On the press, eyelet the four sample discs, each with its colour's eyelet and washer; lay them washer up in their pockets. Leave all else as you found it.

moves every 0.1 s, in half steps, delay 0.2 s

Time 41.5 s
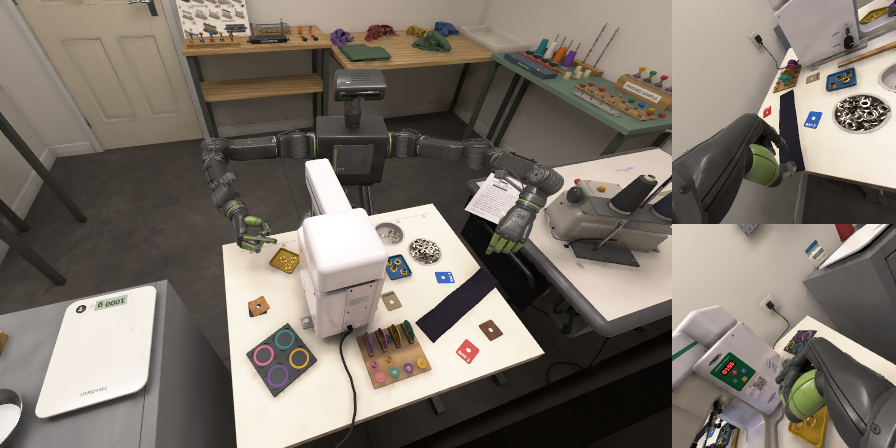C547 R464656382595517474474500403000t521544580i517548625m506544574r490540566l478539560e394660487 L619662385489599493561513578006t515469625i515438625m506456574r490460566l478461559e629643474

R501452502e500456500 L501452502e497456499
R501456502e500458500 L501456502e501458502
R501454502e500456500 L501456502e501456502
R499454503e500456500 L501456502e501456502
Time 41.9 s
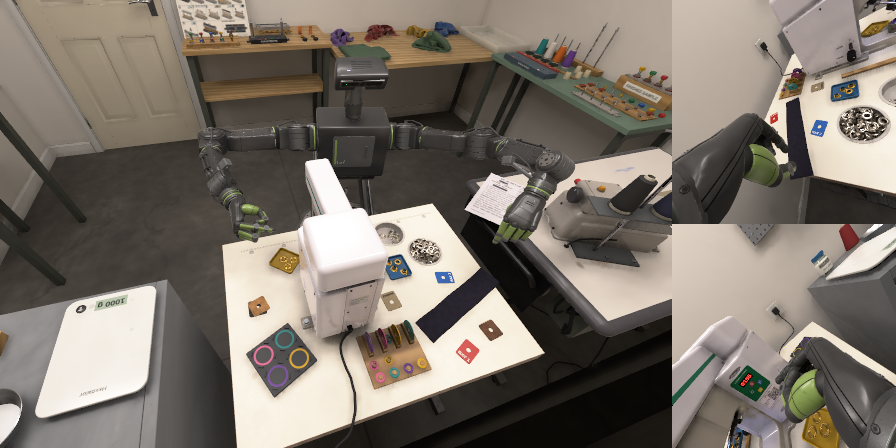C547 R464645382595517474474500403000t521544580i517548625m506544574r490540566l478539560e395650487 L619650385489599493561513578006t515468625i515438625m506456574r490460566l478461559e628632474

R499462503e498458501 L499462503e505460504
R499478503e498470501 L499478503e508474505
L501492502
R501498502
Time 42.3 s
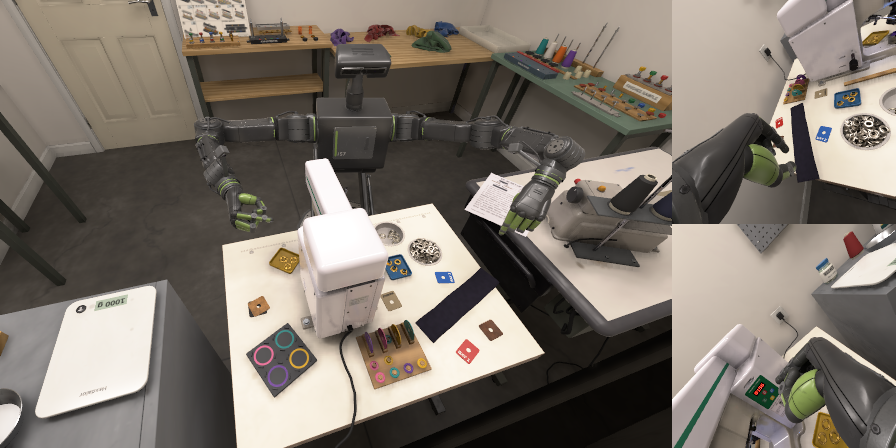C547 R463636382595517474474500403000t521544580i517548625m506544574r490540566l478539560e395640487 L619641385489599492561513578006t515468625i515438625m506456574r490460566l478461559e629623474

hold
hold
hold
B501501497
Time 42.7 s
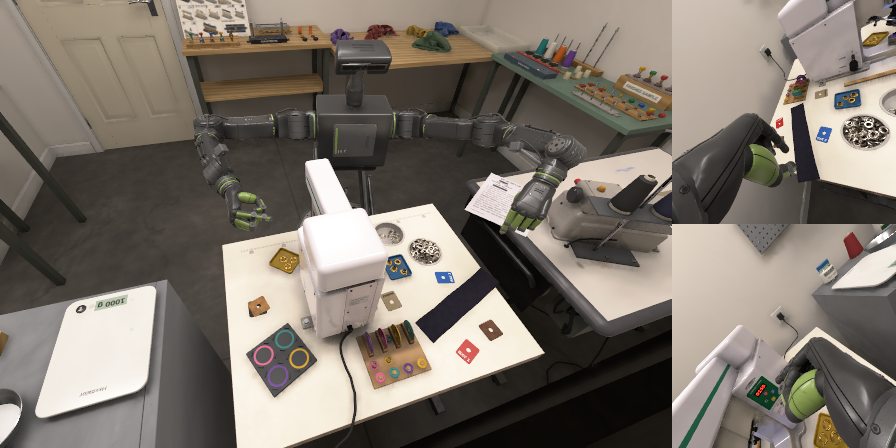C547 R463635382595517474474500403000t521544580i517548625m506544574r490540566l478539560e394639488 L619641385489599493561513578006t515468625i515438625m506456574r490460566l478461559e629622474

B505502488
B511505475
B518507460
B523509448
